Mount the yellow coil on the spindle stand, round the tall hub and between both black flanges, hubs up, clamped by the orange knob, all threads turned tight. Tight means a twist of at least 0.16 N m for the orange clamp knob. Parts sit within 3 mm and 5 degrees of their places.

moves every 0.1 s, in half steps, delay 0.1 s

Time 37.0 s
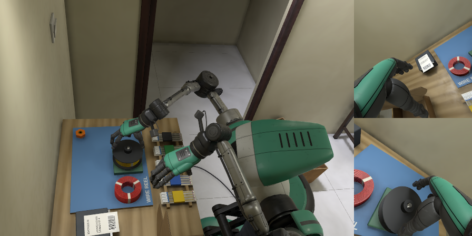C543 R487757471500600497400499493096t515488623i524606624m507606626r490540566l479539561e564722540 L525709405501600500596499527096t515512623i521394624m504394625r487393622l472396602e587689339

R484466510t500515501i500488501m500488500
R457464523500496500500t500512500i500488500m500487500
R429474538500492500500t500507500i500489500m500487500
R409488551502488500500t500506500i500499500m500499500r500500499
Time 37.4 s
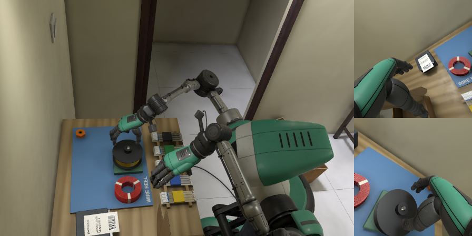C543 R484752473500600497400499492071t515506624i524591626m506592625r490540566l478539560e563720539 L525708405501600500596500527096t515512623i521394624m504394625r487393622l472396602e587689339

R399508555502488500500t500506500i499500500m500499500r500500497l501501498
R400524557502488502500t500499500i500501500r500499500l501500500
R401540555502488502500t500502500i500497500m500496500r500499500l500500499
R405548553500488502500t500502500i500497500r500500499l500500498
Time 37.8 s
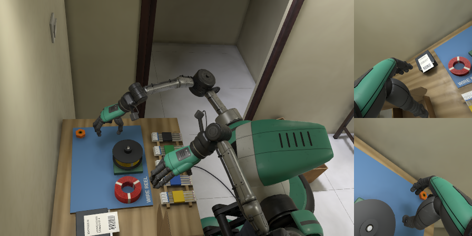C543 R465752483501600498401500484060t515512624i523588626m506587625r490540565l479539559e558717535 L525709405501600500596500527096t515512623i521394624m504394625r487393622l472396602e587689339

R405554551500488500500i500497500m500497500r500500497
R405556551502488502500t500497500i500498500r500500501l500500502
R411554548502488502500l500500502
R421548544500488502500t500497500
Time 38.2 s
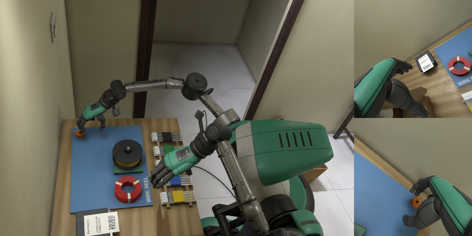C543 R446762494501600499403501476056t515513624i523584626m506584625r490540564l479539558e548718527 L525709405501600500596500527096t515512623i521394624m504394625r487393622l472396602e587689339

R439538534500492502500l500500501
R457526523500496502500
R474514513
hold
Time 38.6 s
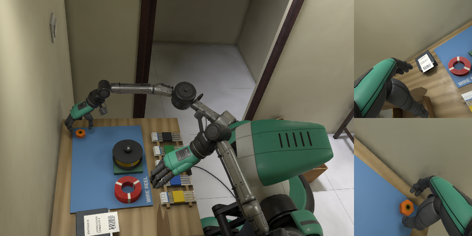C543 R433770502501600500405501470058t515511624i523584626m506583625r490540566l478539560e539723516 L525709405501600500596499527096t515512623i521394624m504394625r487393622l472396602e587689339

R498502500
hold
hold
R500508504
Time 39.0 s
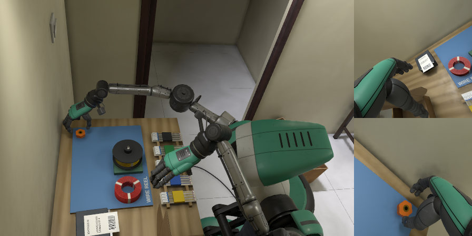C543 R432771502500600500405500470058t515511624i523584626m506583625r490540566l478539560e537724514 L525709405501600500596499527096t515512623i521394624m504394625r487393622l472396602e587689339

R498518506500502500500
R498532508500504500500
R498538504t500503500i500498500m500497500
R500534502t500509500i500492500m500492500
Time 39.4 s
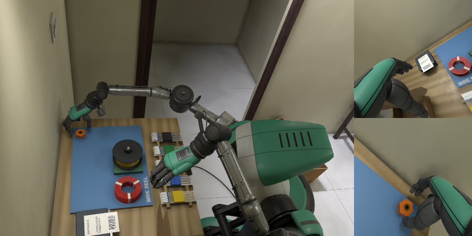C543 R431774503500600500404500472058t515511624i523584626m506583625r490540566l478539560e537726515 L525709405501600500596499527096t515512623i521394624m504394625r487393622l472396602e587689339

R502526500t500512500i500489500m500488500
R502514502t500511500i500488500m500488500
R500504502t500497500i500487500m500488500
Rt501504499i500497499m500498499
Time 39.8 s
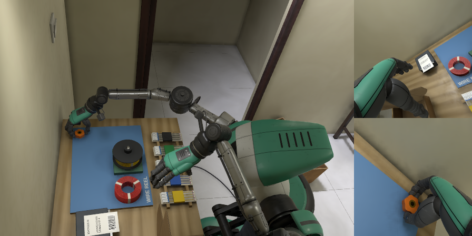C543 R431780503500600500404500472037t515521624i523573626m506572625r490540566l478539560e537728515 L525709405501600500596499527096t515512623i521394624m504394625r487393622l472396602e587689339

Rt502524494i499493497m499494497r500501498l501501498
Rt504541486i498488495m499489494r500500497
Rt504540484i498482494m499484493r500500497l501500497
Rt504538485i498478494m500479492r500500497l500500498
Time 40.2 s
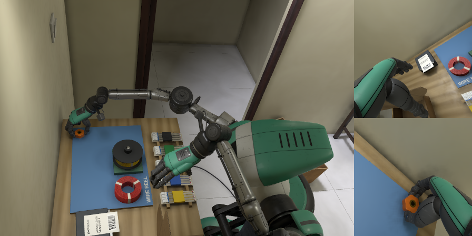C543 R431780504500600500404500472033t515522624i524571625m506571625r490540564l479540559e537728515 L525709405501600500596499527096t515512623i521394624m504394625r487393622l472396602e587689339

Rr500500497l500500498
Rr500500497l501500498
Rt503539484r500500497l501501498
hold
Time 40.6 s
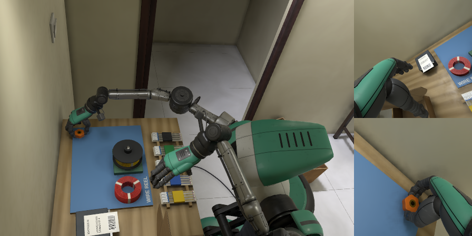C543 R431780504500600500404500472032t516523624i525570625m507570625r490540561l479540556e537728515 L525709405501600500596499527096t515512623i521394624m504394625r487393622l472396602e587689339

R502492500r500501498l500500498
R502480500
R514468494500496500500t505539484r499501498l500500498
R532460483500486500500
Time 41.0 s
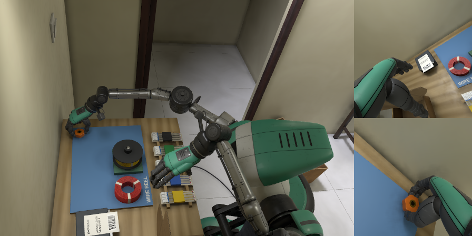C543 R431779504500600500404500472032t515523624i525570625m507571625r491541558l479540553e537727515 L525709405501600500596499527096t515512623i521394624m504394625r487393622l472396602e587689339

R553456473500476500500
R571450464500470500500r500502499l500501499
R581446460500466500500
R583444458500464500500
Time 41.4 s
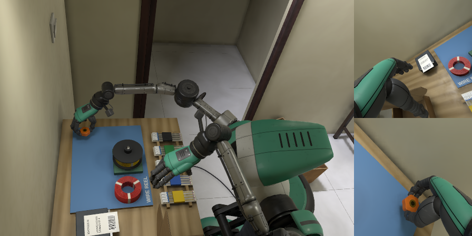C543 R440770499500600500409500459032t515523624i525570625m507570625r490542556l478541552e544723523 L525709405501600500596499527096t515512623i521394624m504394625r487393622l472396602e587689339

R583444456500462498500
R585446456500462498500
R587450456500462498500
R589456454500464498500
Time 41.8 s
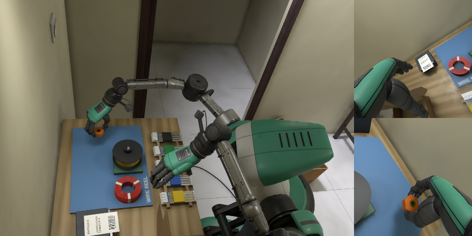C543 R457760490500600500422500438032t515523624i525570625m507570625r490543556l478541551e553722532 L525709405501600500596499527096t515512623i521394624m504394625r487393622l472396602e587689339

R591466451500464498500e527514525
R593476451500464498500
R587488456500466498500
R575494462498470498500
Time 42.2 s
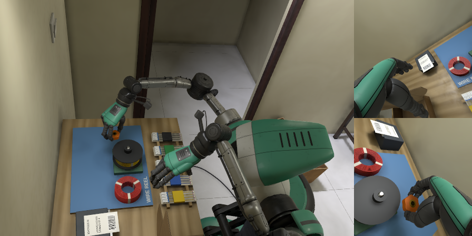C543 R474753480499600501439500421032t515523624i525570625m507570625r490543556l478541551e559724538 L525708405501600500596499527096t515512623i521394624m504394625r487393622l472396602e588689339

R557500470500478498500
R539502479500488498500
R524502487
R512500494
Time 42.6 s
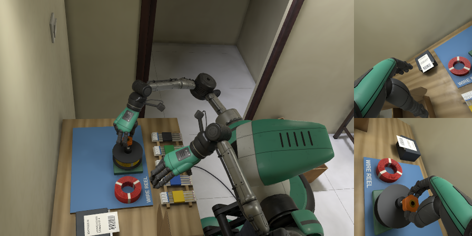C543 R486752474499600501452500412032t515523624i525570625m507570625r490543556l478541551e562726540 L525709405501600500596499527096t515512623i521394624m504394625r487393622l472396602e587689339

hold
hold
hold
R498504496
R496508490
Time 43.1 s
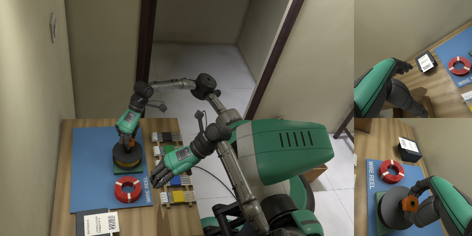C543 R488753473500600501452500412032t515523624i525570625m507570625r490543556l478541551e563726541 L525709405501600500596499527096t515512623i521394624m504394625r487393622l472396602e587689339

R496510490
R498510494
R500508498
R500508500
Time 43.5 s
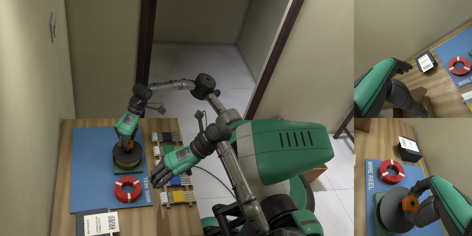C543 R487754472500600501452501412032t515523624i525570625m507570625r490543556l478541551e562726540 L525709405501600500596499527096t515512623i521394624m504394625r487393622l472396602e587689339

Rt505540483i496479493
hold
hold
R498502502500522500500
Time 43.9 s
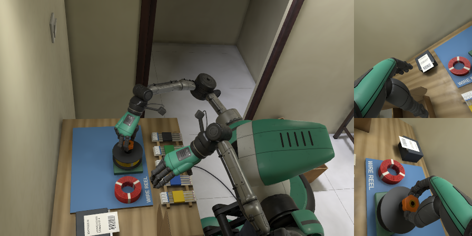C543 R487755472500600500452500412032t516523624i524570625m507570625r490543556l478541551e562726540 L525708405501600500596500527096t515512623i521394624m504394625r487393622l472396602e588689339

R498502502500546500500
R498502502500572500500
R498504502500588500500
R498504502500596500500
